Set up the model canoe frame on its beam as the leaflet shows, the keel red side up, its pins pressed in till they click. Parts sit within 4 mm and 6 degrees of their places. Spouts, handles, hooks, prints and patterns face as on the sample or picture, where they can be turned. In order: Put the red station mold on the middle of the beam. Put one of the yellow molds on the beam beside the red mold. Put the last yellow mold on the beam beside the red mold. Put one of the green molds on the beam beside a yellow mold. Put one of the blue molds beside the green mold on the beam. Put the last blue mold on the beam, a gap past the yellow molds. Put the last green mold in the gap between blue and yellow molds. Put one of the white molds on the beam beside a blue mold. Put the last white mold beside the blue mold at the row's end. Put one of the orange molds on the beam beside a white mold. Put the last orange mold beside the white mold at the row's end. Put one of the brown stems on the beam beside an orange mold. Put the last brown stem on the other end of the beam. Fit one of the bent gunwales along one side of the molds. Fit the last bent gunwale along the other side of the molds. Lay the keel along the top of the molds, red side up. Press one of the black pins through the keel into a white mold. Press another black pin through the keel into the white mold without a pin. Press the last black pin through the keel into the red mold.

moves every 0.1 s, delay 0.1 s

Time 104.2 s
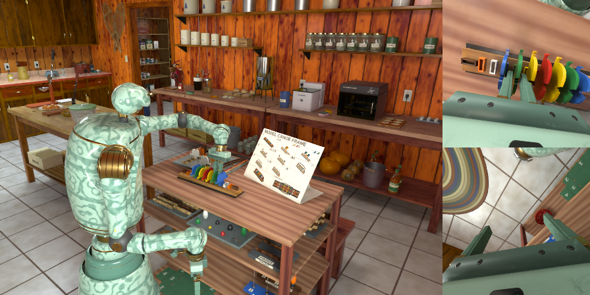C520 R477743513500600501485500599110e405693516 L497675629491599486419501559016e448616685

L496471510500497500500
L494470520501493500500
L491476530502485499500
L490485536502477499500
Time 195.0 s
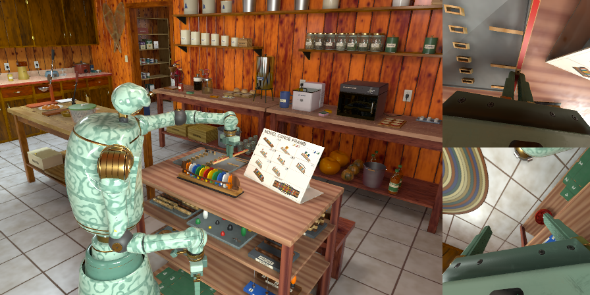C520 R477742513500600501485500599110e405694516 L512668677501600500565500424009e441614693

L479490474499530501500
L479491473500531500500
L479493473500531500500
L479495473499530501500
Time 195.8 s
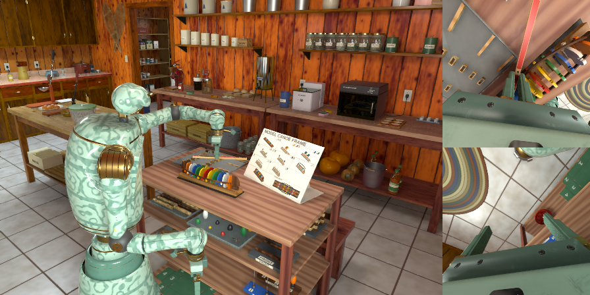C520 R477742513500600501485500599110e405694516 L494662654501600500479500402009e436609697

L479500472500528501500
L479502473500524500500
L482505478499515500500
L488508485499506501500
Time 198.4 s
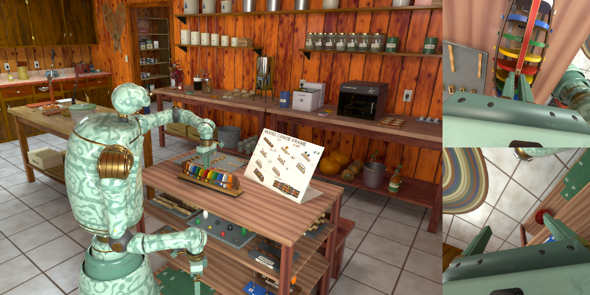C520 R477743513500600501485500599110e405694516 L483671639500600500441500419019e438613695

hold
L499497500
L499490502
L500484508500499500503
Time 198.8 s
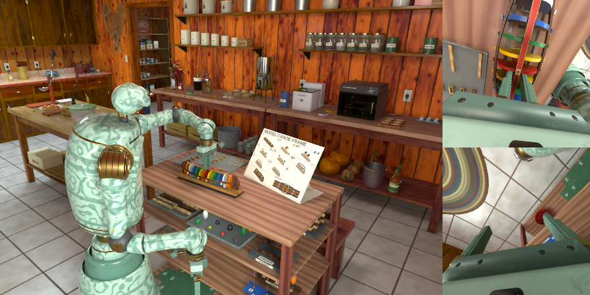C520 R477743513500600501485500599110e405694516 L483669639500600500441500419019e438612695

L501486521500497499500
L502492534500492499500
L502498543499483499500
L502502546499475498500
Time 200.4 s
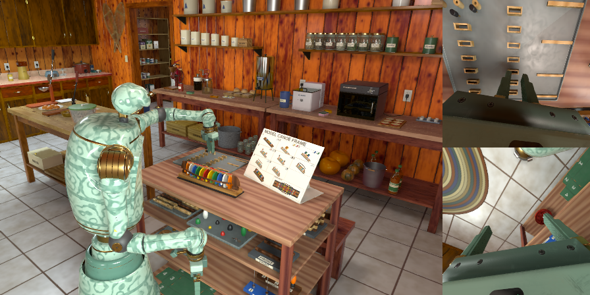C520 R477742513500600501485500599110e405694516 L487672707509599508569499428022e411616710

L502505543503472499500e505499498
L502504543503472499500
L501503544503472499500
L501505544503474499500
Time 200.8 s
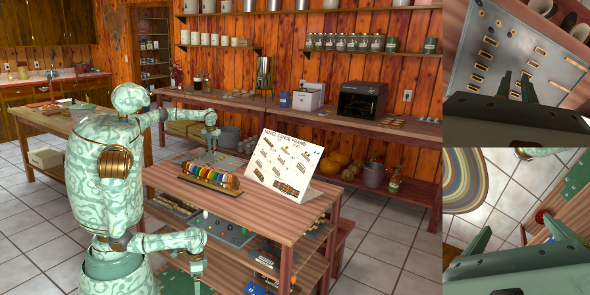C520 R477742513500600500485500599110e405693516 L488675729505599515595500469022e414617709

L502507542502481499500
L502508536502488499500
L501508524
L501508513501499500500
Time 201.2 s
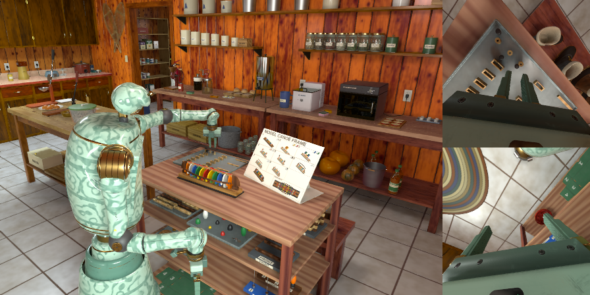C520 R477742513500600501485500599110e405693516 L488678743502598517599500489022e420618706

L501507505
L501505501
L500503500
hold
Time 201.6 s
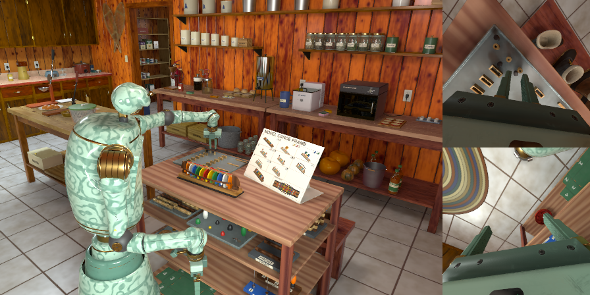C520 R477742513500600501485500599110e405693516 L488681746502598518599500489022e422620705

L500500499
hold
hold
L500506500
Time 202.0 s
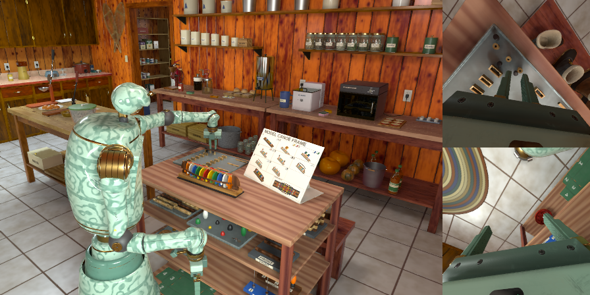C520 R477742513500600501485500599110e405693516 L488681745502598518599500489022e422620705

L500513500
L500513500
L500509499
L500505499
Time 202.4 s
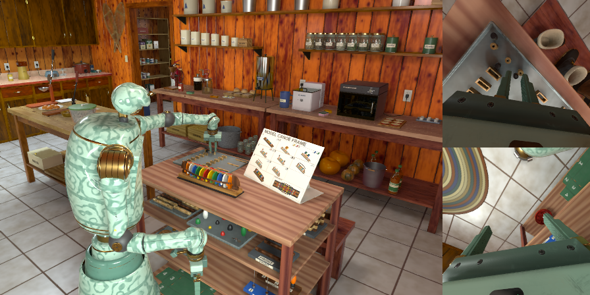C520 R477742513500600501485500599110e405693516 L489686746502598518599500489022e423622704

L499503499
L500501500
L500500500
hold
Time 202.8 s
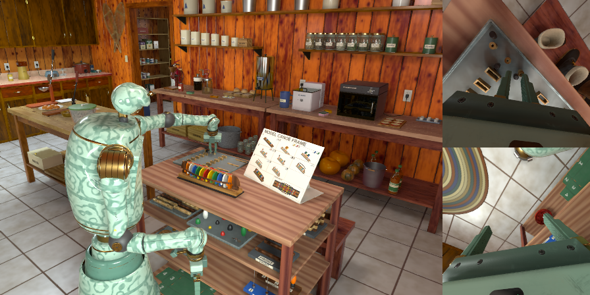C520 R477742513500600501485500599110e405693516 L489687745502598518599500489022e423623704

L499499500500500500478
hold
hold
hold
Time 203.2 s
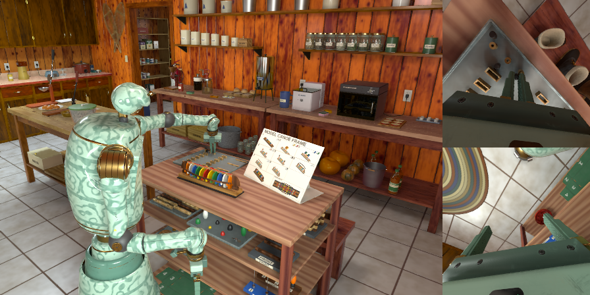C520 R477742513500600501485500599110e405693516 L488687745502598518599500489009e423623704

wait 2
L500490500
L499481498
L496479489
L493481478
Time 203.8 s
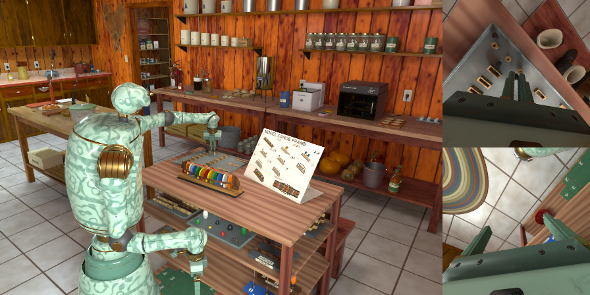C520 R477742513500600501485500599110e405693516 L488681744502598518599500489009e420620706

L490484464500498500500
L487486455500496501500
L485487450499496501500
L485487450499496501500
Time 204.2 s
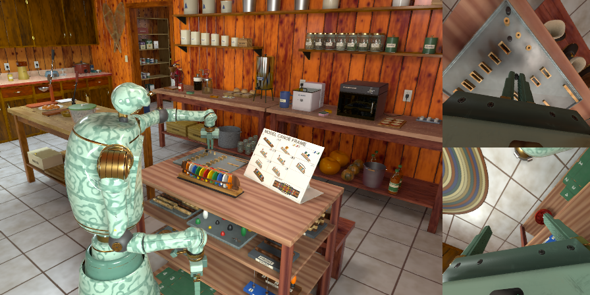C520 R477742513500600501485500599110e405693516 L484675728502598519600500493009e413618709

L485487450499495500500
L486486450499495500500
L486485450499495501500
L486485449499495501500
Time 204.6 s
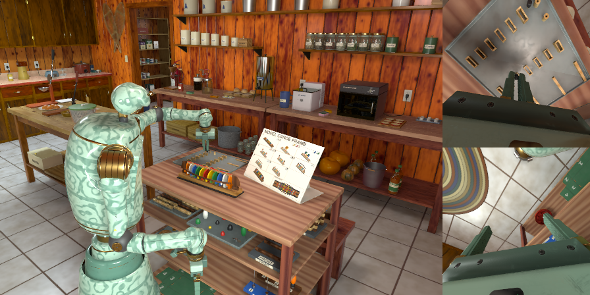C520 R477742513500600501485500599110e405693516 L477669704500598519600499500009e407616711

L486485450499495501500
L486485450499495501500e511493497
L486486449499495500500e515492495
L486486449500495500500
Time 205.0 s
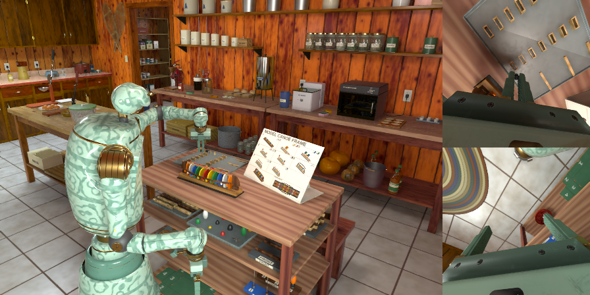C520 R477742513500600501485500599110e405693516 L471662682499598518600499508009e410613710

L486487449500495501500
L486489450499495501500
L488493454
L489498461499498500500
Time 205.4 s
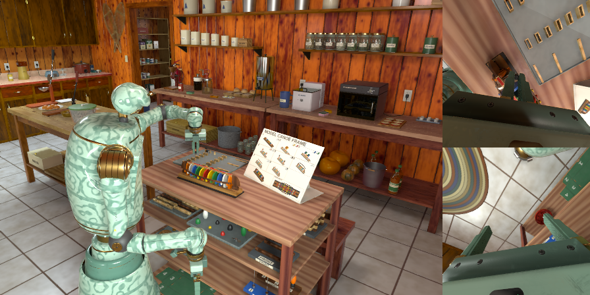C520 R477743513500600501485500599110e405693516 L466658664498598518599499514009e418612707

L492503472
L496506483
L498507493
L499506498
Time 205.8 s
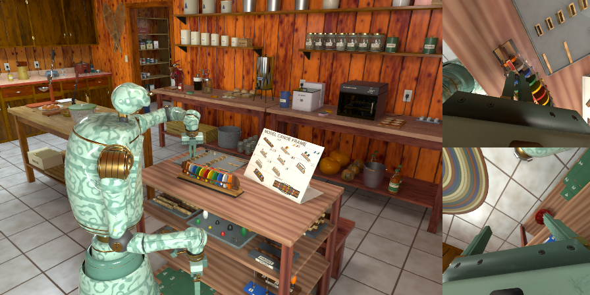C520 R477742513500600501485500599110e405693516 L464660653498598518599500515009e426614703

hold
L500501500
L500501500
hold
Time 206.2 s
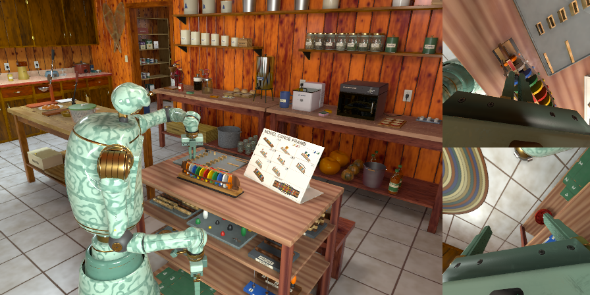C520 R477742513500600501485500599110e405693516 L464661653498598518599500515009e426614703

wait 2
L500500500
L500502501499500500500
L500504501498499500500
L500505500497499500500
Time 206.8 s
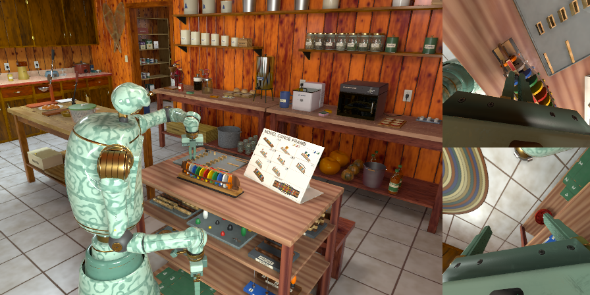C520 R477742513500600501485500599110e405693516 L464662653497599517599500515009e425615704

L500505499
L499505499
L499505500
L500505500
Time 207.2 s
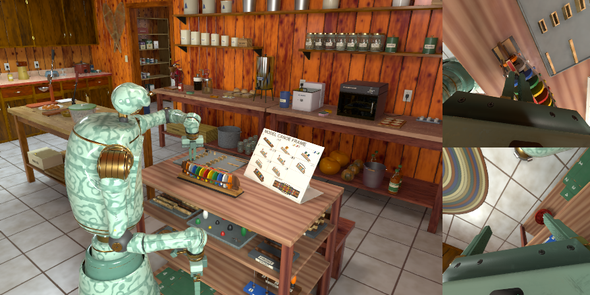C520 R477742513500600501485500599110e405693516 L464664653497599514599500516009e424617704

L500505500
L499507500
L499508501
L499507501
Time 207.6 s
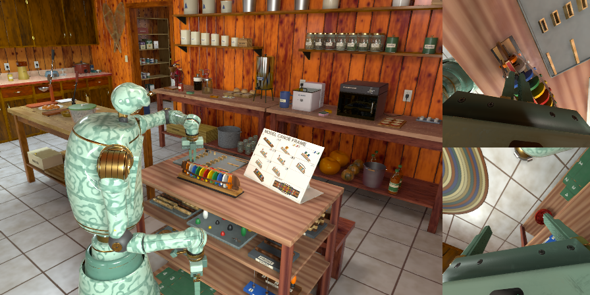C520 R477742513500600501485500599110e405693516 L464666653498599515599500516009e424618704

L499509500
L499511501
L499512501
L499511501
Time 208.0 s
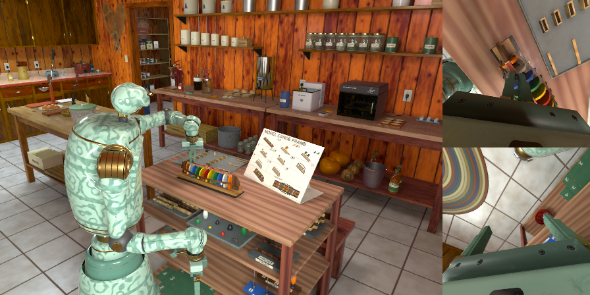C520 R477743513500600501485499599110e405693516 L464667653498599515599500516009e424618704

L499514501
L499516502
L501501501500500500500
L500501501499500501500
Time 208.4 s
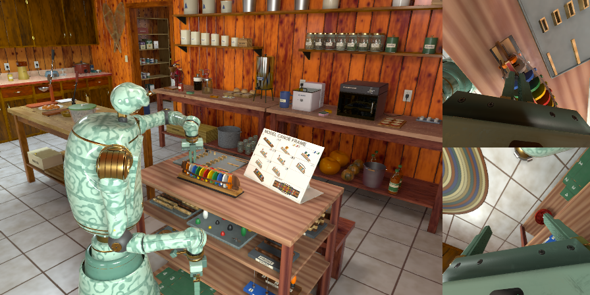C520 R477742512501600501485499599110e405693516 L464667653499599515599499516009e424619704

hold
hold
hold
hold
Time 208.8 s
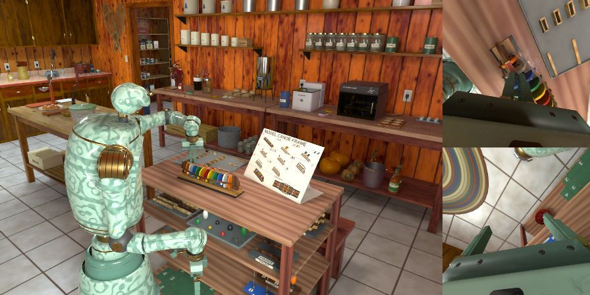C520 R477742513500600501485500599110e405693516 L464667654498599515599500516009e424619704

L498501500
hold
L499500500
hold
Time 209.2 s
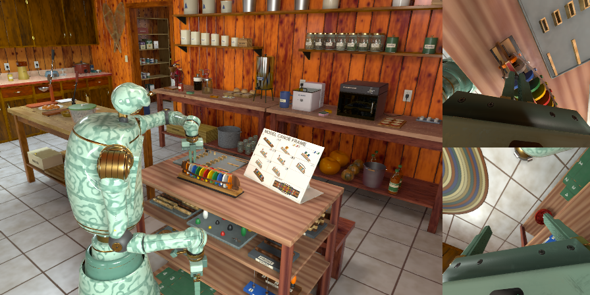C520 R477742513500600501485500599110e405693516 L464667654498599514599500516009e423618705

hold
L499501499500500501511
hold
L500500500
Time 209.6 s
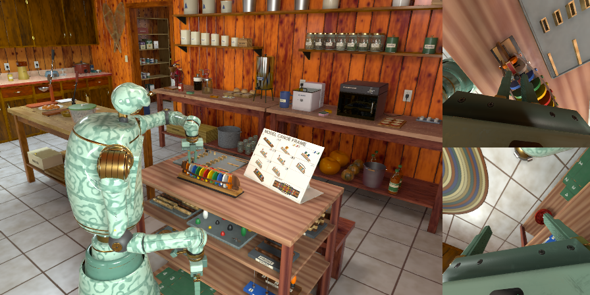C520 R477742513500600501485500599110e405693516 L463668653497599514599501516020e424619704

hold
L500495501
L500487502
L501485510500501499500
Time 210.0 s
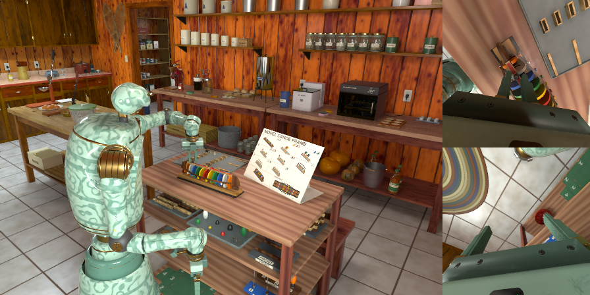C520 R477742513500600501485500599110e405693516 L464665654497599514599500516020e424617704

L503489524500502500500
L505495537500505500500
L507502546500509500500
L508506550501512500500
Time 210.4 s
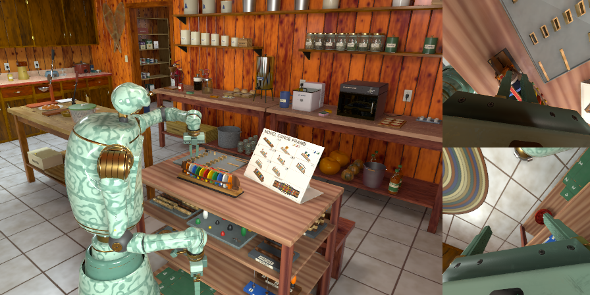C520 R477742513500600501485499599110e405693516 L466663669499599514600500508020e413615709

L508508551501513500500
L508508551501514500500
L508509551501515500500
L508510550501515499500
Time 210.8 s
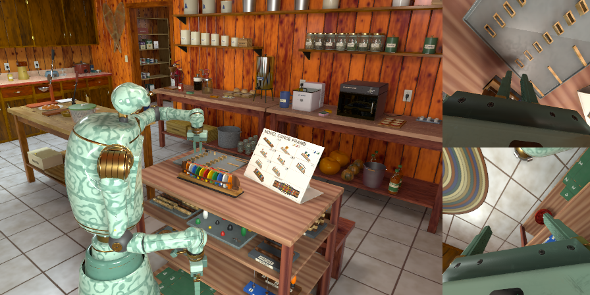C520 R477742513500600501485499599110e405693516 L469666688501599515599501490020e405615711

L509510551501514499500
L508510551502514499500
L508510550502514499500
L509509550501514499500
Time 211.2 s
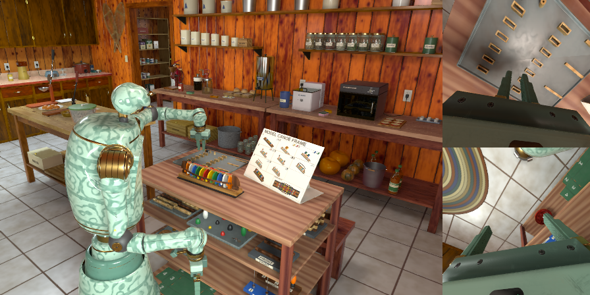C520 R477742513500600501485500599110e405693516 L472670710505599515595500469020e399616712

L509509550501515500500
L509509551501515499500
L509508551501514499500
L508508547501511499500
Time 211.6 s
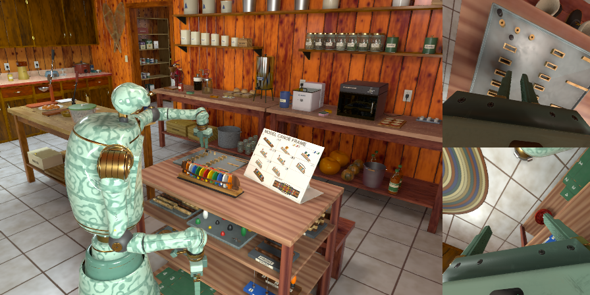C520 R477742513500600501485500599110e405693516 L476674733508599514586500449020e400617712

L507509540501507499500e519500497
L506510530501504499500
L504509518
L502509508
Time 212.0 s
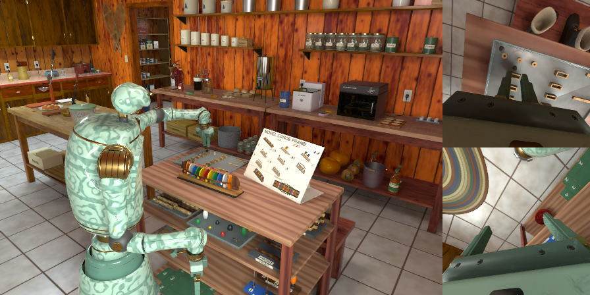C520 R477742513500600501485500599110e405693516 L478679749510599514581500441020e408618710

L502506502501500500500
L501504501
L500503500
hold
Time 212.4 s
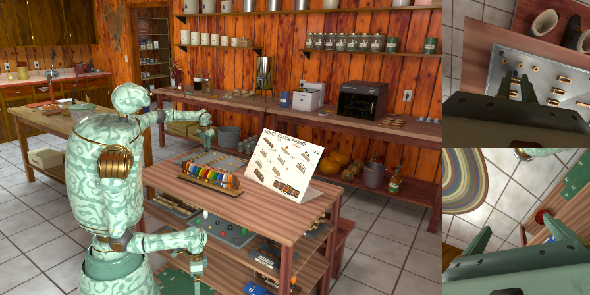C520 R477742513500600501485500599110e405693516 L479681750510598515581501441020e409619710

hold
hold
L500506500
L499512501
L499512500
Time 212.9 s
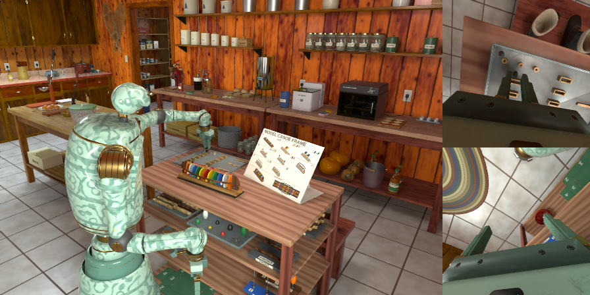C520 R477742513500600501485500599110e405693516 L479683750510598515581501441020e409620710

L500509499499500500500
L500505499
L500503500
hold
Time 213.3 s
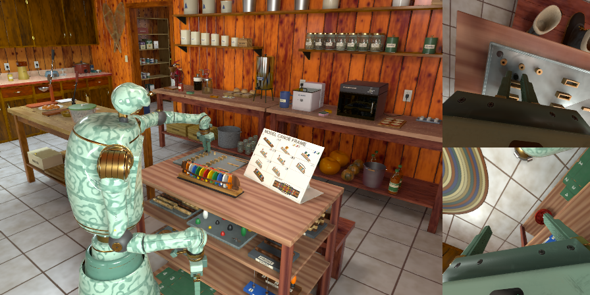C520 R477742513500600501485500599110e405693516 L479687750510599514581500441020e410621710

hold
L499499500500500500480
hold
hold
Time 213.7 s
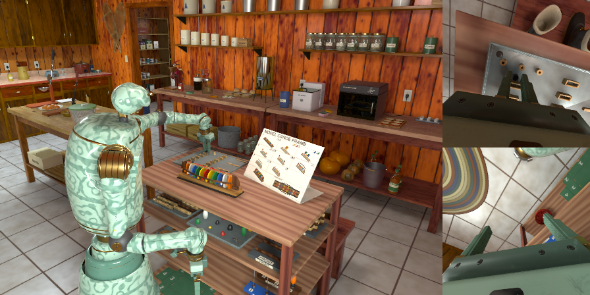C520 R477742513500600501485500599110e405693516 L479687750510599514581500441010e410621710

hold
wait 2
L500490500
L500481498
L502479488
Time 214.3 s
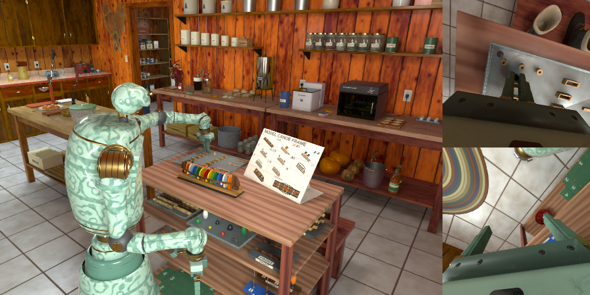C520 R477742513500600500485500599110e405693516 L479686750510599514581500441010e410621710

L505482476
L508486464
L510489453500500500500
L511491449
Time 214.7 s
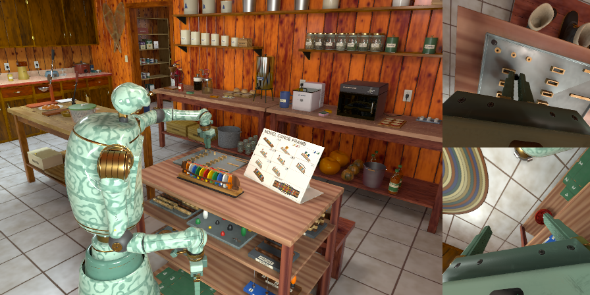C520 R477742513500600500485500599110e405693516 L482678738510598514581500441010e407618711

L511491448
L511491448
L511491448
L512490448
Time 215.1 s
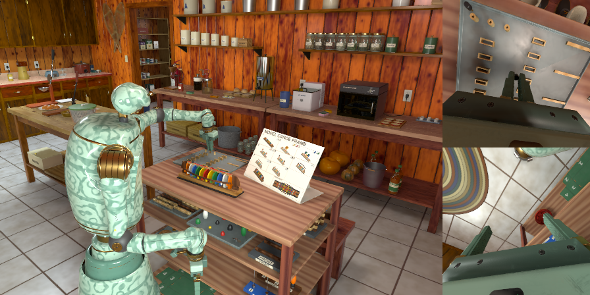C520 R477742513500600500485500599110e405693516 L487674715510598515581500441010e410617710

L512489448
L511489448
L511489449
L511489449e527493488
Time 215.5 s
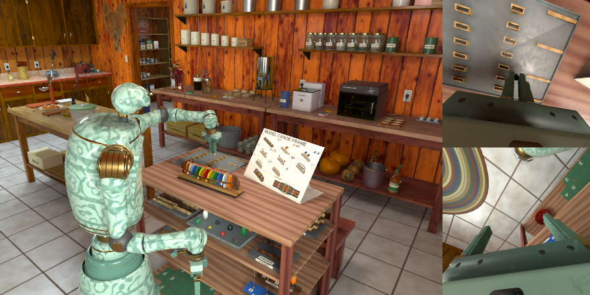C520 R477742513500600500485500599110e405693516 L492669693510598514581500441010e419616707

L511488449
L511488449
L511489449500500500500
L511490449
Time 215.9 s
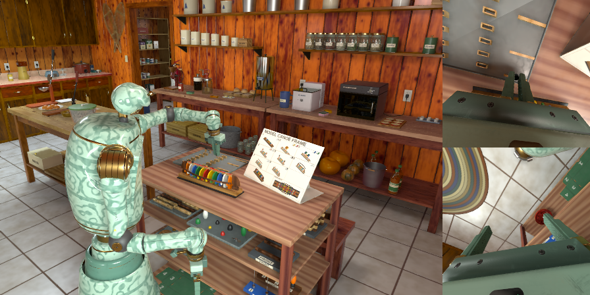C520 R477742513500600500485500599110e405693516 L497664670510598514581500441010e432613699

L511489449
L511490449
L511491449
L512491448
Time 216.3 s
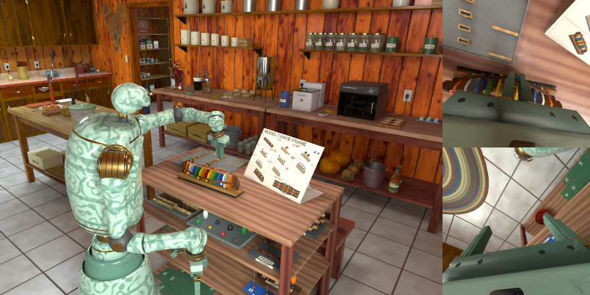C520 R477742513500600500485500599110e405693516 L502660648510598515581501441010e446611687

L511492449
L510496453
L508500461
L506504473
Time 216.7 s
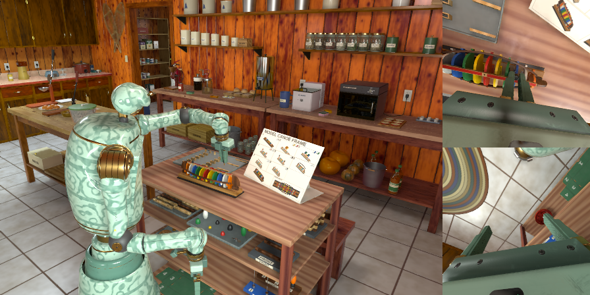C520 R477742513500600500485500599110e405693516 L507658627510598515581501441010e457609672

L503507484
L501507493
L500505498
L500503500
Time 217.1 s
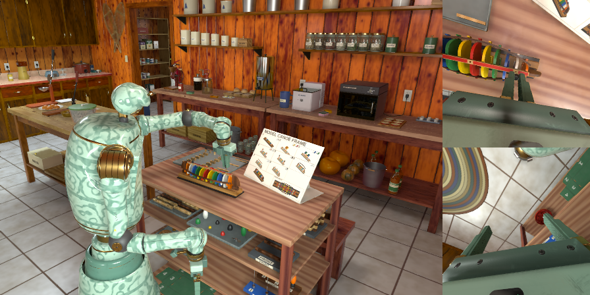C520 R477742513500600501485500599110e405693516 L509660620510598514581500441010e458611669

hold
L499501501
hold
hold
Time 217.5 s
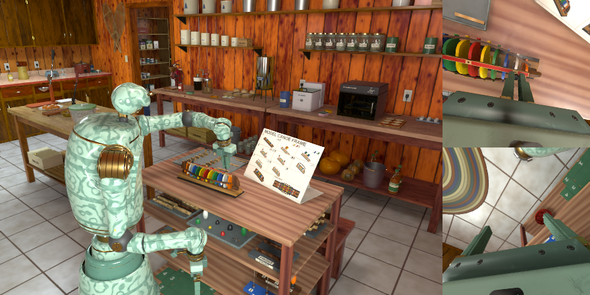C520 R477742513500600501485500599110e405693516 L509661620510598514581500441010e458612669

L500499500
hold
L499501500501500498500
L499503500502500497500
L499505501502501498500
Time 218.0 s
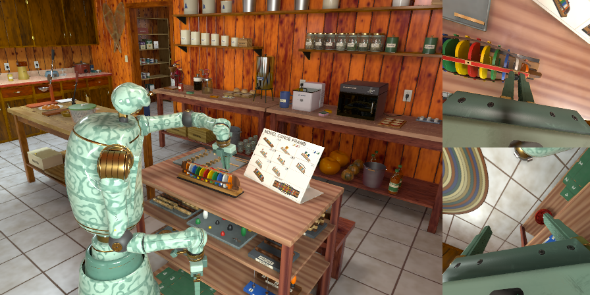C520 R477742513500600501485500599110e405693516 L508662621512598515581499441010e458612669

L500505501502501498500
L500505500502500498500
L499504500
L499504500
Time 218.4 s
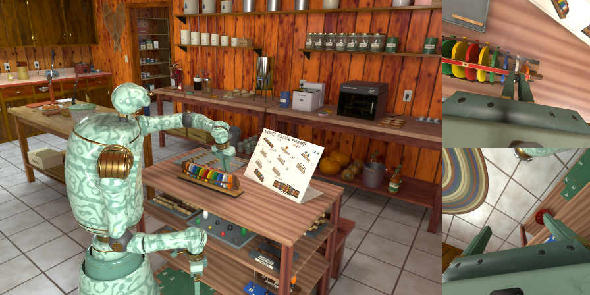C520 R477742513500600501485500599110e405693516 L509664621514597518580499441010e458613669

L500505500
L500506500
L499506500
L499506501
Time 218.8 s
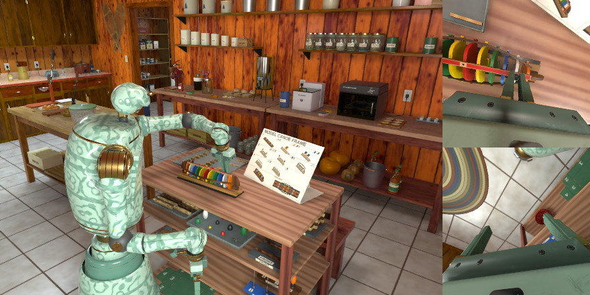C520 R477742513500600501485500599110e405693516 L509666621515597518580499441010e458614669

L499507501
L499509501
L499510501
L499512502
